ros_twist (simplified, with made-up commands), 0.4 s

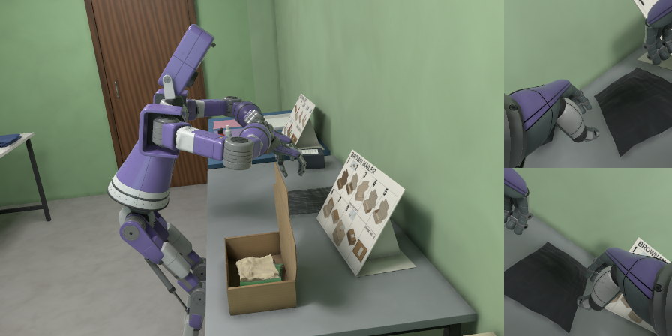R 516 -95 163, 8 0 -100, 100 -1 8, 40, tips 15 19 124, 21 74 126, 4 74 125, -12 75 122. L 516 88 163, 8 1 -100, -100 0 -8, 40, tips 15 -19 124, 21 -74 126, 4 -74 125, -13 -75 121. Base. Camera 279 -1770 779, 4 94 -33, 99 -8 -9

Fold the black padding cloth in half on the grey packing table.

right_twist: {linear: {x: 0.072, y: -0.020, z: -0.071}, angular: {x: -0.02, y: 0.05, z: -0.02}}
right_gripper: {position: 0.040}
right_thumb: {thumb_x: 0.000, thumb_y: 0.000, thumb_z: 0.000}
right_index: {index_x: 0.000, index_y: 0.000, index_z: 0.000}
right_middle: {middle_x: 0.000, middle_y: 0.000, middle_z: 0.000}
right_ring: {ring_x: 0.000, ring_y: 0.000, ring_z: 0.000}
left_twist: {linear: {x: 0.072, y: -0.026, z: -0.073}, angular: {x: -0.01, y: 0.05, z: -0.01}}
left_gripper: {position: 0.040}
left_thumb: {thumb_x: 0.000, thumb_y: 0.000, thumb_z: 0.000}
left_index: {index_x: 0.000, index_y: 0.000, index_z: 0.000}
left_middle: {middle_x: 0.000, middle_y: 0.000, middle_z: 0.000}
left_ring: {ring_x: 0.000, ring_y: 0.000, ring_z: 0.000}
cmd_vel: {linear: {x: 0.000, y: 0.000}, angular: {z: 0.000}}
